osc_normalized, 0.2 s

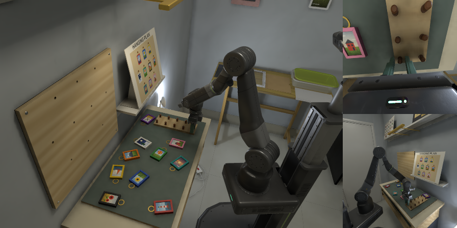R 308 -349 42, 0 0 -100, -39 -92 0, 29. Base. Camera 574 741 953, -10 -80 -59, -100 8 6

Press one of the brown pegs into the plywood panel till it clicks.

[0.001, -0.001, -0.002, -0.002, 0.002, 0.004, 1.00, 0.000, 0.000, 0.000]
